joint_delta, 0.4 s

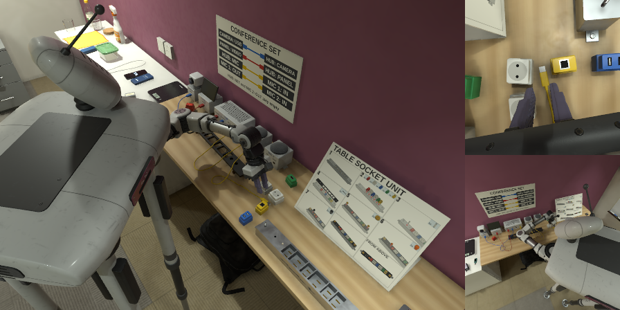R joints 11 82 78 115 -88 -84 -1, 371 -472 69, -19 -28 -94, -83 56 0, 24. Torso joints 553. Base. Camera -460 -492 1007, 72 12 -68, 16 -99 0

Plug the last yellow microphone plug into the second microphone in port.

R506494504500505505498500 B500500500
